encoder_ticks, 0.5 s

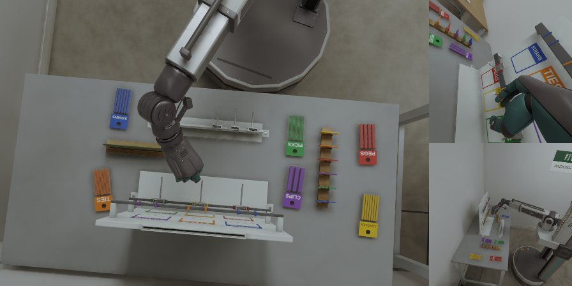R joints 12 87 127 41 -64 -90, 739 -32 949, 29 -5 -95, 46 88 10, 28, tips 15 25 122, 24 68 123, 6 67 123, -8 31 78, -18 32 70. Torso joints 668. Base. Camera 757 50 2066, -9 -3 -99, -34 94 0
2186,3035,127,2513,1316,1019,28,15,25,122,24,68,123,6,67,123,-8,31,78,-18,32,70,668,0,0,2048

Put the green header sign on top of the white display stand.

2245,3013,128,2463,1368,1196,21,15,30,122,24,65,123,6,65,123,-8,31,77,-18,32,71,668,0,0,2048
